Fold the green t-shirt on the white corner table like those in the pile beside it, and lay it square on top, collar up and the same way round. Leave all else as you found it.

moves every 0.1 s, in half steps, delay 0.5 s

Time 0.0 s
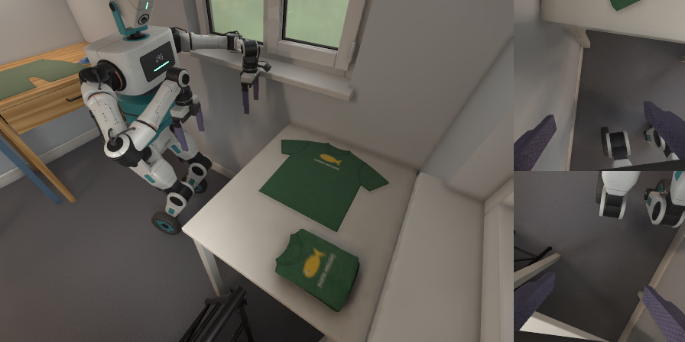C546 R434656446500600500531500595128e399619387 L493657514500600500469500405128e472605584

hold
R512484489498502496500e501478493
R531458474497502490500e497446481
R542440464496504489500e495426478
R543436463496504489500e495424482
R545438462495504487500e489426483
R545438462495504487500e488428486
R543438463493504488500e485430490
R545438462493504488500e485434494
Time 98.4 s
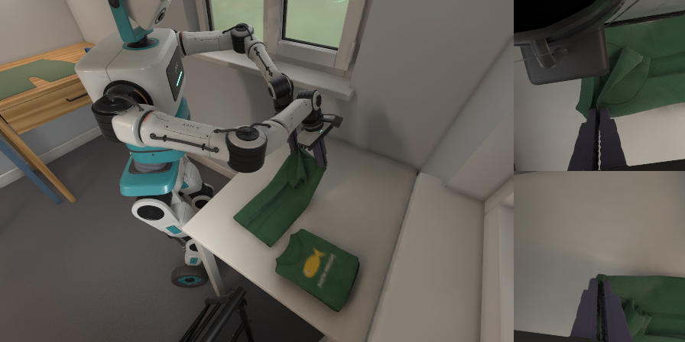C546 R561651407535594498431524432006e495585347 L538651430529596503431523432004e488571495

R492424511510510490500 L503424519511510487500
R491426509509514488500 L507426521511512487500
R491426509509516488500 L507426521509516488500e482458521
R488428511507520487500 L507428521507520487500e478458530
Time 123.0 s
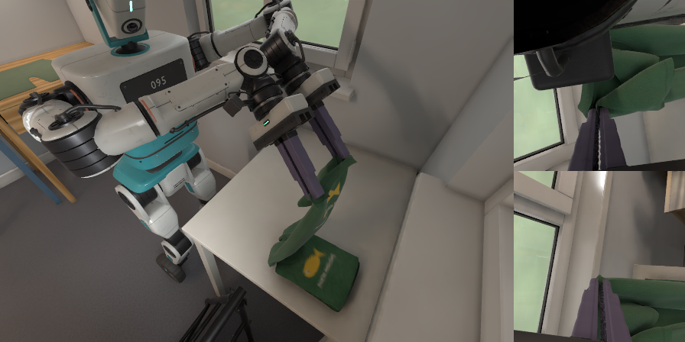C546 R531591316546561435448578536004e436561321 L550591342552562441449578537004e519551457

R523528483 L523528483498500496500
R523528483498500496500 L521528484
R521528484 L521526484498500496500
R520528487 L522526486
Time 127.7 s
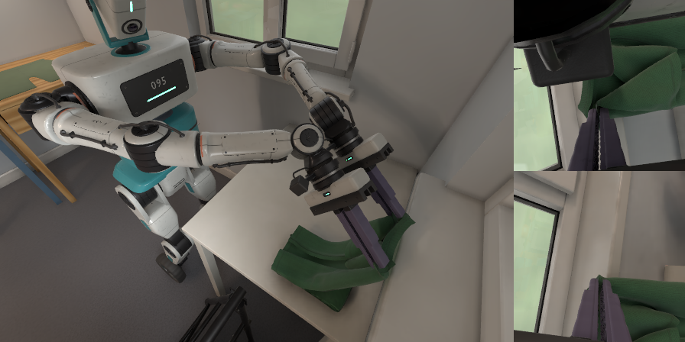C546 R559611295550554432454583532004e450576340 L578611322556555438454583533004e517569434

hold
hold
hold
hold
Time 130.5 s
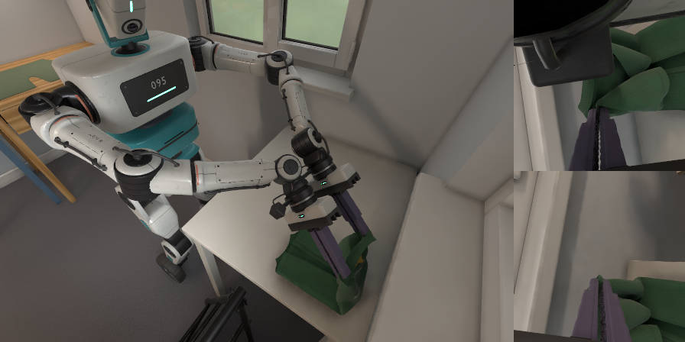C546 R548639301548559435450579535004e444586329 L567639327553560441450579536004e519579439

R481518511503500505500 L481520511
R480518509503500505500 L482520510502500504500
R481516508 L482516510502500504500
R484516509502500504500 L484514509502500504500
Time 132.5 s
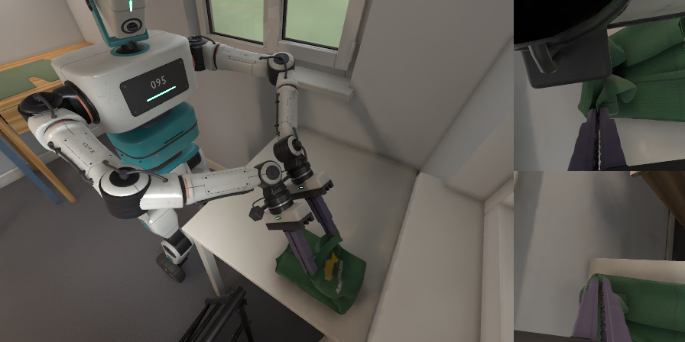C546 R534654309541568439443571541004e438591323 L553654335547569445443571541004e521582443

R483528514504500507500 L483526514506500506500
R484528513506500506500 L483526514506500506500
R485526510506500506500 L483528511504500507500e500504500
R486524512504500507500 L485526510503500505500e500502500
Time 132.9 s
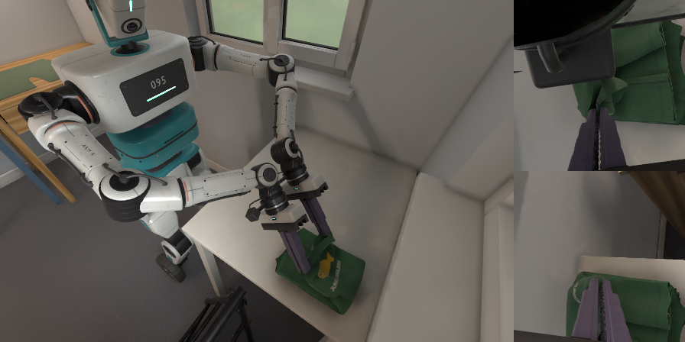C546 R531659311539571441441568542004e437593322 L550659338544572446440568542004e521584444

R486524512503500505500 L487524509505500504500
R488524511503500505500 L490522510505500504500
R489522508503500505500 L490522510503500505500
R490518508505500504500 L491520509503500505500
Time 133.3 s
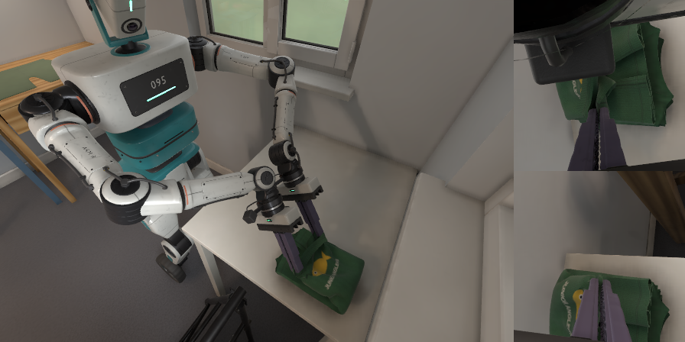C546 R527666314535575444437564545004e437596322 L546666341540576449437563545004e521586445

R492516507 L492516507
R495510503501500502500 L495508503
L499502503501500502500
L501500502
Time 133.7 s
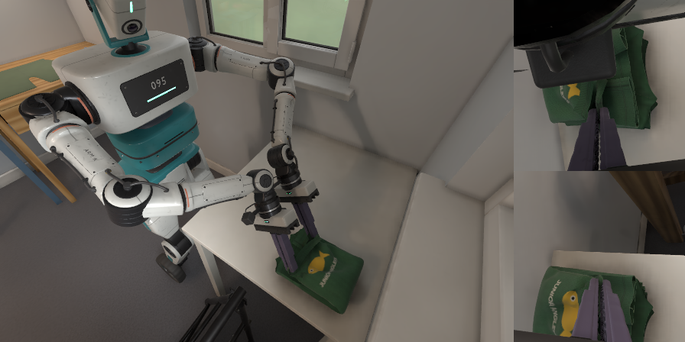C546 R524670317533577445435560546004e437598323 L543671343538579451435560546004e521587445

hold
hold
R496502505502502504500 L496502502503500501500
R492504507504502507500 L494504506504500503500
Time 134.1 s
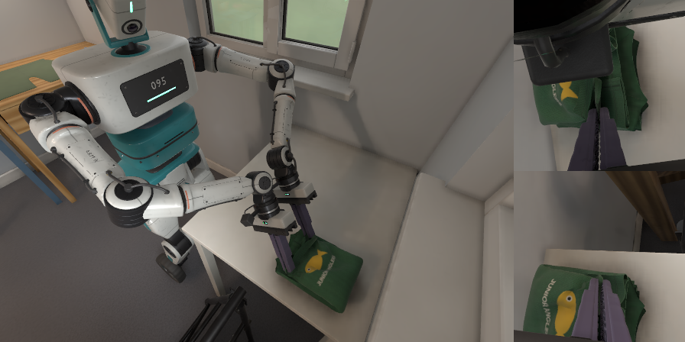C546 R524672317532578446434559546004e436599323 L542672344537580452434559547004e521588445

R491506505504502507500 L494504506504500503500
R493504504503500505514 L494504506502500504514
R496502502502500504509 L496500502502500504510
R498498501502500504521 L498496501505500504522
R498494501505500504500 L499494498505500504500
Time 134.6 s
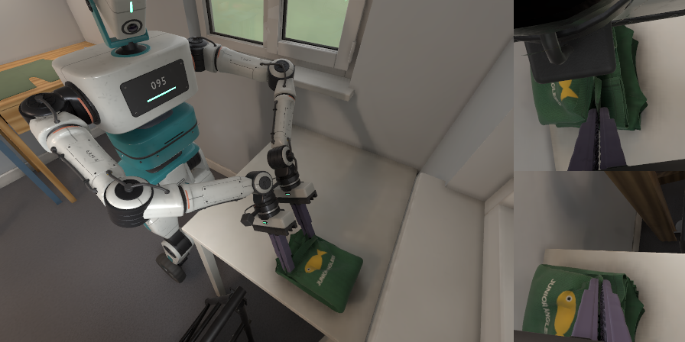C546 R523672318531579447434558547004e437599323 L542672344536580453434558547004e521588445

R500492500505500504532 L500492500502500504533
R502488499503500505500 L500490500502500504500
R501488502503500505509 L500488500503500505520
R500488500 L500488500
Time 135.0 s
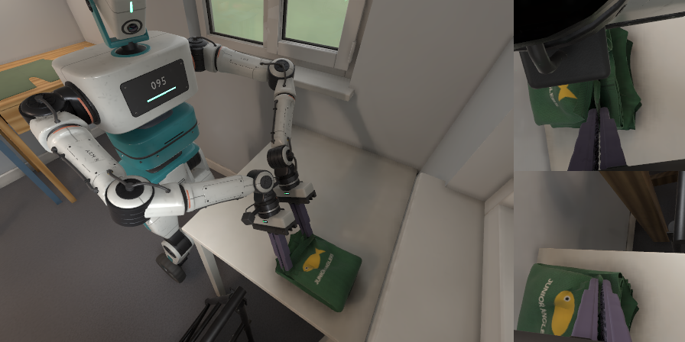C546 R522673318528580448432555548004e437599323 L541673345534582454432556548004e521587445

R502490499502500504500 L500492500502500504500
R502494499 L500494500
R500496500
L500498500
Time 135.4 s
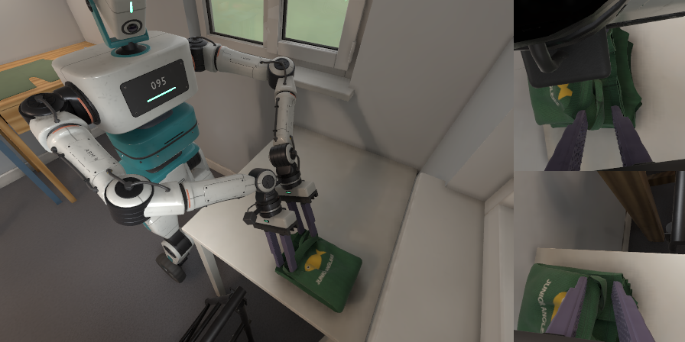C546 R522670319525583450430551550045e438597324 L541670345531584456430552550046e521586444

R500498500
hold
hold
hold
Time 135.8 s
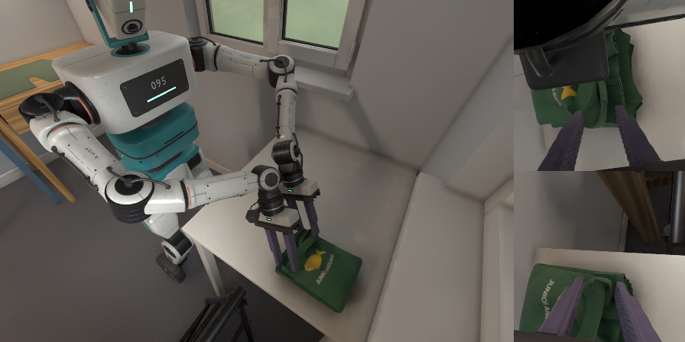C546 R522669318524584451429549550045e438596324 L541669345530585457430550550046e521585444

hold
R491480500502498499500e491484484 L504486498503498501500
R482460501504496500500e481470469 L508472493
R474450498505494502500 L508466489503500501500
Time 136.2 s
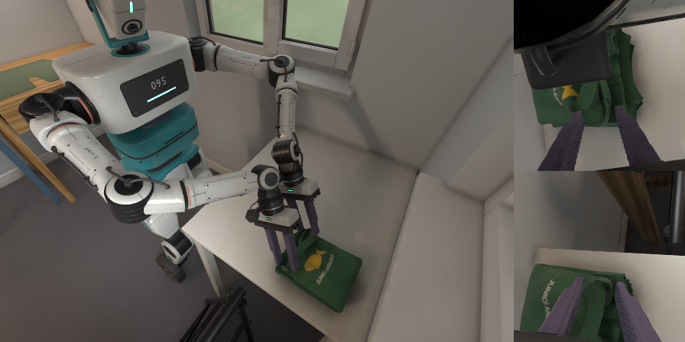C546 R522669318524584451429549550045e438596324 L541669345530585457430550550046e521585444

R469452501506492503500 L508470489504500500500
R464456501507486508500 L509480491504498500500
R459462500506480511500 L509490491504498503492
R453464498507474512500 L511494492
R449466498507472512500 L512494489504500503483
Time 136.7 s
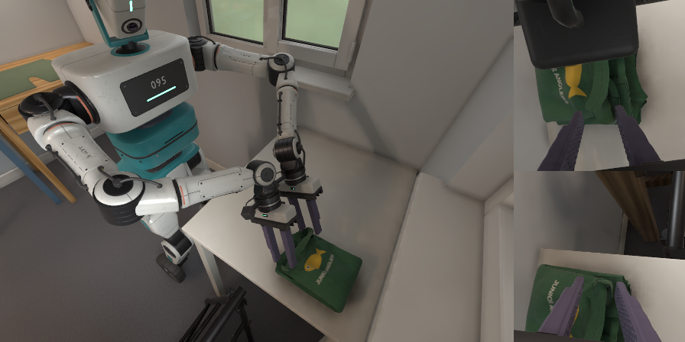C546 R518661319525585454428548549045e434591318 L542664344530586458429549551046e521582443

R444466498507472512500 L512494489504500503500
R440468499508472514500 L510496490504500503483
R438470500508470514500 L509498491504498503500
R437474498506470515500 L509496491504498503492
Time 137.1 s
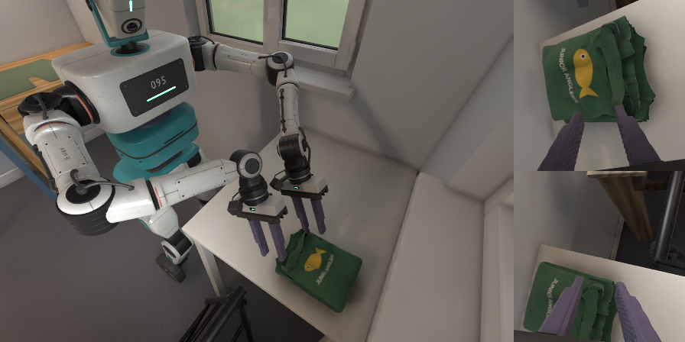C546 R508651319526589463416540538045e426586309 L545661341529588462428546551046e520581440

R435476497506472515500 L509498491502500504500
R435478497508472514500 L510498492502500504500
R435484497507474512500 L508498493504500503500
R436488496505476513500 L505498493504500503500
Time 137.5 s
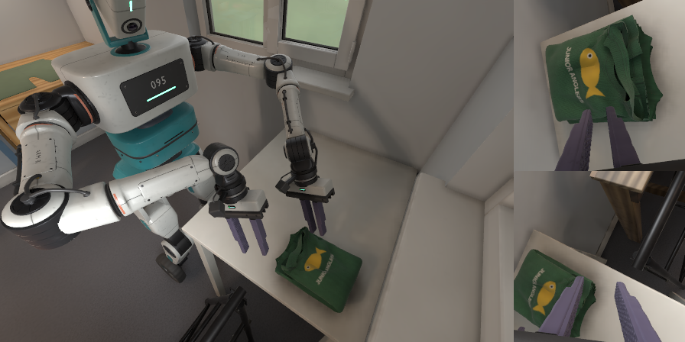C546 R496645319525593472408531522045e414581301 L547660339528589464427544552021e518581436

R439492497505478513500 L506500494
R443494497506478511500 L504500495503498501500
R448496497505482509500e454492491 L504500495504498503500
R457498496504486507500
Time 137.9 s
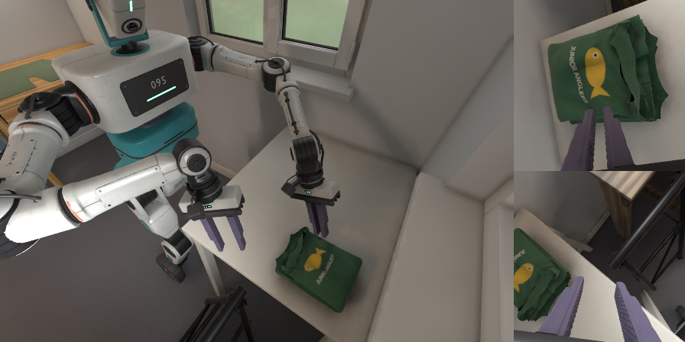C546 R482640318521596482402522502045e401579296 L548659337525591466426540553013e516582432

R476502497503492505500 L502500499
R493502499
hold
hold
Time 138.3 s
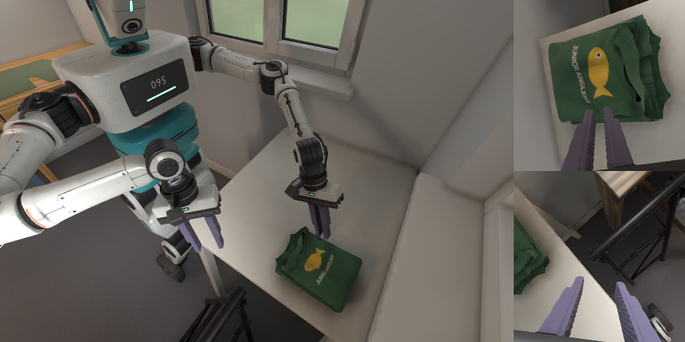C546 R469639318516598488402514487045e390577294 L549659336524592469425538554013e514583428

hold
L503500501
R500500500 L504500503 B500500498
R497500499 L503500505 B500500497
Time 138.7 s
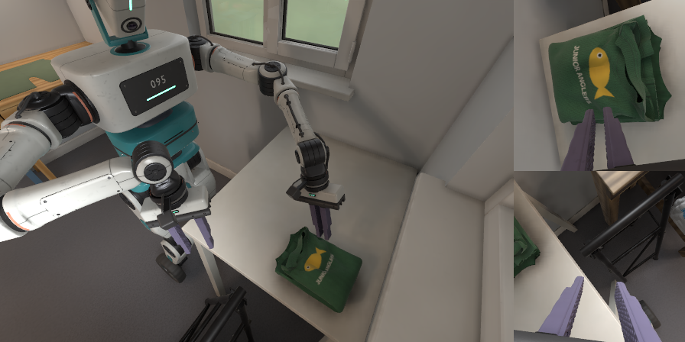C546 R466639318514598490402512483045e388577294 L550659336524592469424537554013e513583428

R495500498 L501500506 B500500495
R494500497 L504500507500498500500 B500500494
R495500496500502500500 L507500508 B500500493
R496500497 L508500511500498500500 B500500492
R496500497 L509500516500496500500 B500500490
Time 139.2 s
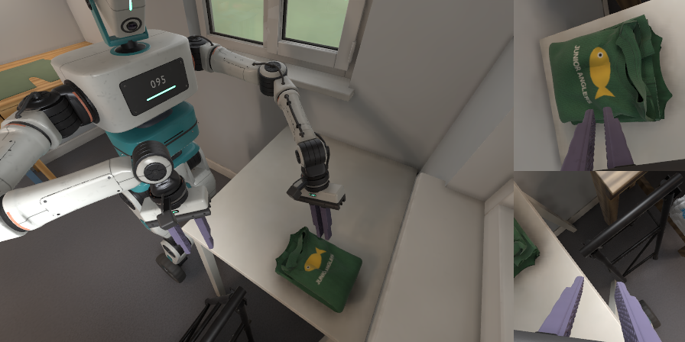C546 R465639317514598490402512484045e387577294 L550659336523592469425537554013e514583428

R495500498 L510500518500496500500 B500500489
R495500498500502500500 L513500520500496500500 B500500488
R496500497 L514500522500496500500 B500500487
R496500497 L516498525500494500500e512490518 B500500485
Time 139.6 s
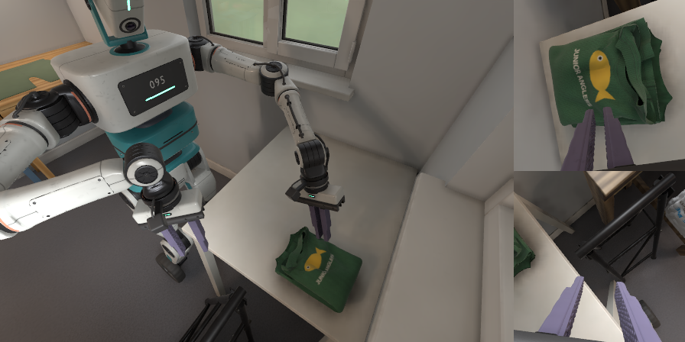C546 R461639315514598490402512487045e383577294 L549659335523592469425537555013e515583427

R495500498 L515500528500494500500e513488520 B500500484
R496500497 L518500529500494500500 B500500484
R499500498500502500500 L520500532500494500500 B500500483
R497500499 L522500536500494500500 B500500481
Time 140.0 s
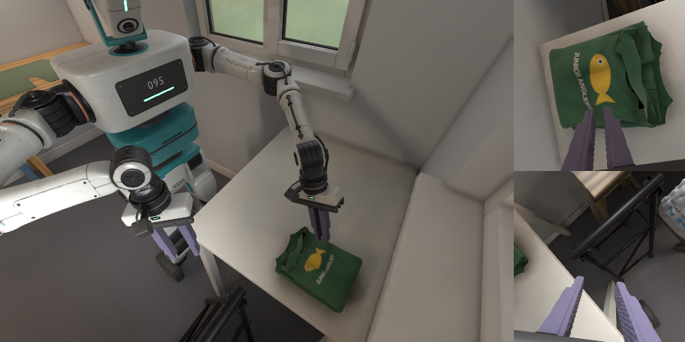C546 R456639313513598489401513492045e377577295 L548659334523592468425538555013e517582427

R495500498 L522500536500494500500 B500500480
R495500498 L523500538501492502500 B500500480
L527500540501492502500 B500500480
R499500498 L527500542500492500500 B500500479
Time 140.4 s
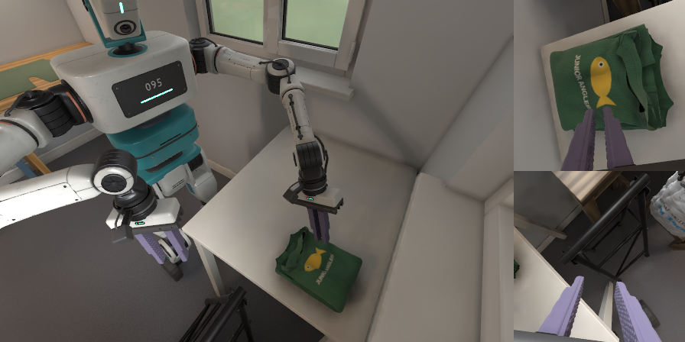C546 R450639310513598488401513497045e369578296 L548659333523592468426538555013e521580427

R497500499500502500500 L526500543500492500500 B500500478
L526500543502492499500e516490534 B500500477
R497500499 L528500546502492499500e514488534 B500500477
R497500499 L530500547500490500500e515488535 B500500477
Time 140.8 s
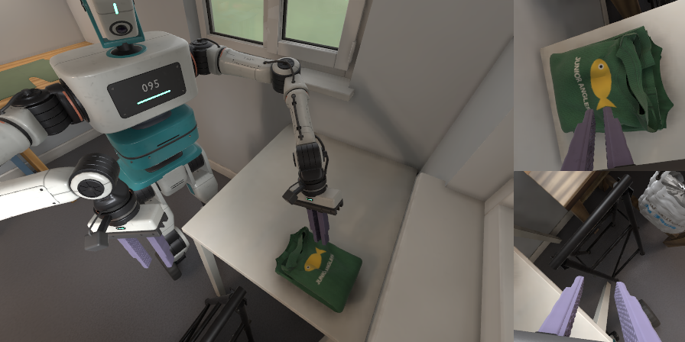C546 R441639307512598487401513504045e360578299 L547659332522592468426537556013e524580426

L531500549500490500500e516494537 B500500476
L529500548500490500500 B500500476
R499500498 L530500550501490502500 B500500476
L532502551501490502500 B500500476
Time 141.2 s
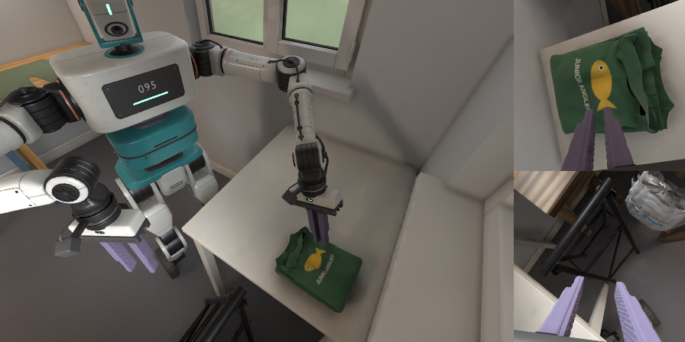C546 R432639304511598487401513512045e351578302 L547659332523592468427538556013e528578426

L531500549500490500500 B500500476
R498500501 L530500550500490500500 B500500476
L531500552500490500500 B500500476
L532500551500490500500e511492542 B500500476
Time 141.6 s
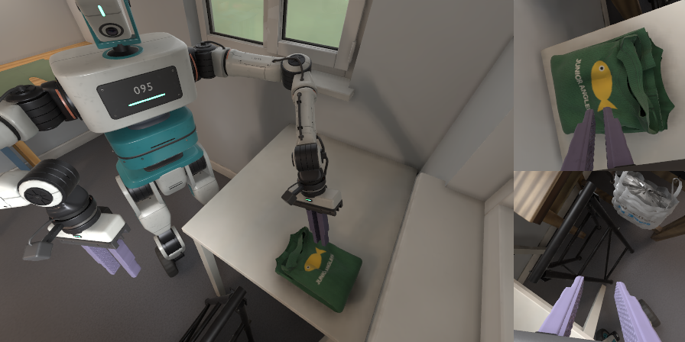C546 R422639302510598486403513520045e341578307 L547659332522592468426537556013e532577426

L531500549502492499500e509488538 B500500476
L529500548502492499500 B500500476
R502500499 L530500550500490500500 B500500477
L531502549501490502500 B500500478
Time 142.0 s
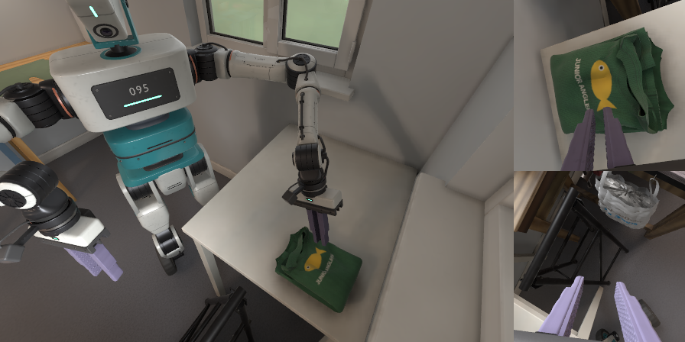C546 R413639302509598485404513526045e332578312 L547659332523592468426538556013e535577426

R503500501 L531502549501490502500 B500500478
R503500501 L528500546500490500500 B500500479
R503500501 L527500545500492500500 B500500480
L527500545500492500500 B500500480
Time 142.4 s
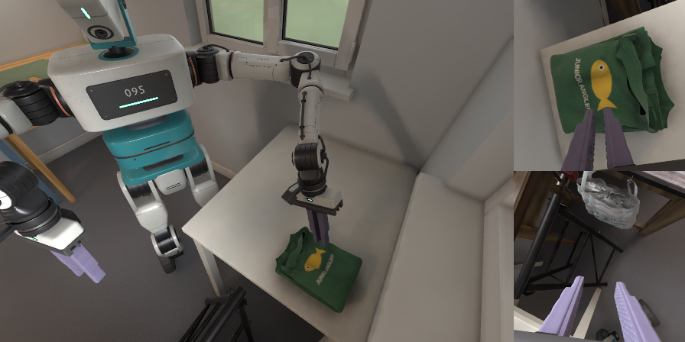C546 R403639301508598484407513534045e324578317 L547659332523592468426538556013e538576425

R504500498 L527500542500492500500 B500500481
R504500498 L525500541502492499500 B500500482
R504500500500498500500 L525500541502492499500 B500500483
L523500538500492500500 B500500484
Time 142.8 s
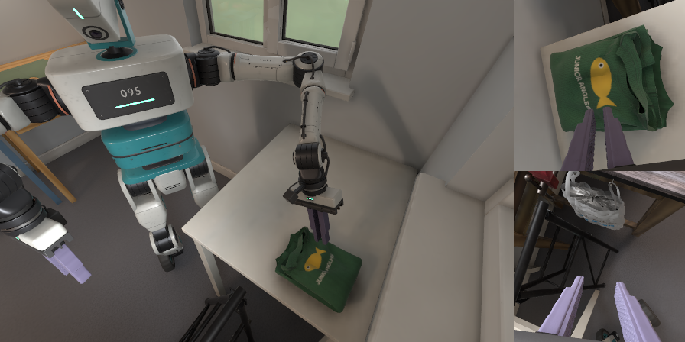C546 R396639301507598484409513539045e318578322 L548659333523592468426538556013e540576426

R503500501 L524500535500492500500 B500500485
R504500500 L521500534500494500500e502494529 B500500486
L519500531500494500500 B500500487
R504500498500498500500 L518500529500494500500 B500500488
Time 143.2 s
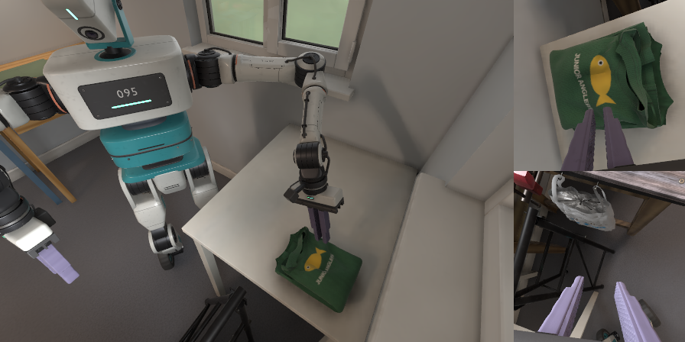C546 R390639302506598484411513544045e312578327 L548659334523592469426538555013e541577427

R504500500 L515502528501494502500 B500500489
R504500500 L513500525500494500500 B500500491
R506500499 L514500522500496500500 B500500492
R506500499500498500500 L513500520500496500500 B500500493
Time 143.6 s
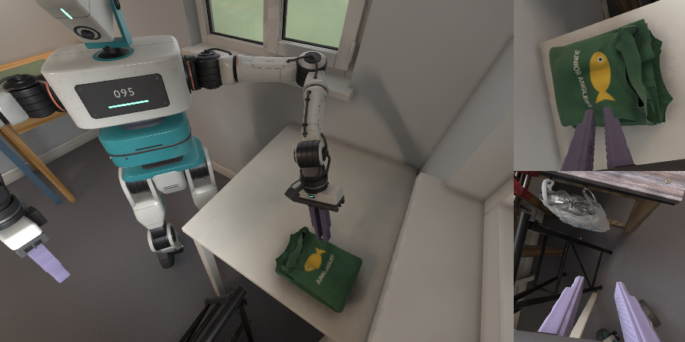C546 R385639302505598483413513547045e309578331 L549659335523592468425538554013e542576428

R504500500 L510500518 B500500494
R504500500 L508500514500498500500 B500500496
R506500499 L508500511 B500500498
R506500499498498501500 L506500511502498499500 B500500499
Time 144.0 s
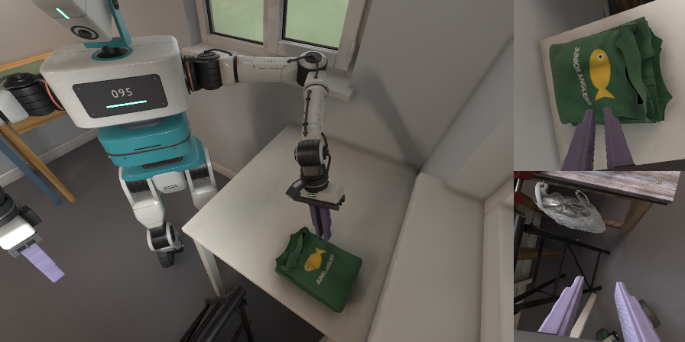C546 R382639303505598483414513549045e307578333 L550659336523592469425538554013e542577429

R504500500 L505500509
R503500501 L503500505500498500500
R503500501
L501500502
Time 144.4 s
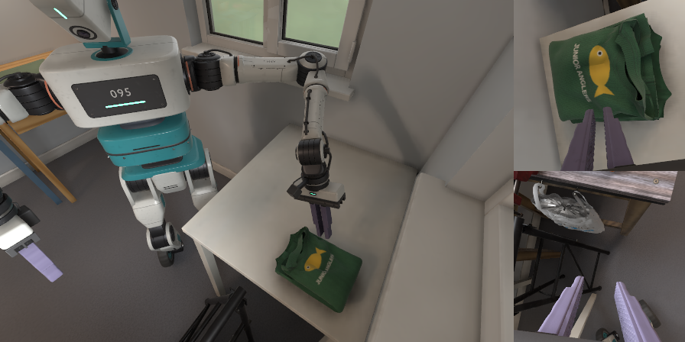C546 R382639303505598483414513549045e306578334 L551659337524592469424538553013e542577430

R502500499
hold
hold
hold
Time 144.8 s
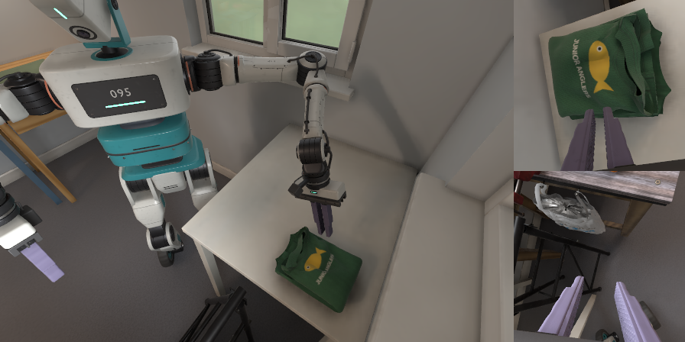C546 R383639303505598483414513549045e307578333 L551659338524592469424538553013e542577431

L499504498506500506500
L498508496513500511500
L498510492518500515500
L496510493521500518500
L496510493522500520500
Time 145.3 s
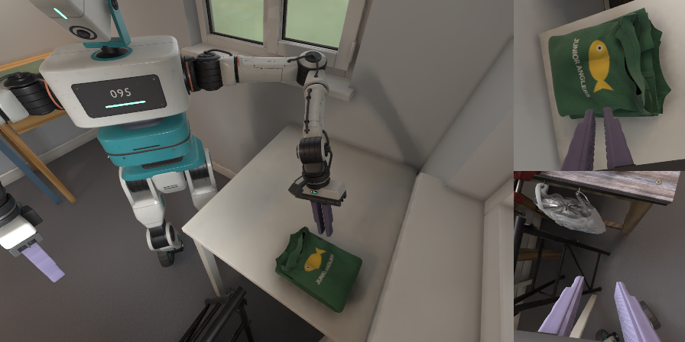C546 R383639303505598483414513549045e307578333 L551659339524592470423537553013e542577431

L495512491522500520500
L495512491521500518500
L496510493521500518500
L496508493518500515500
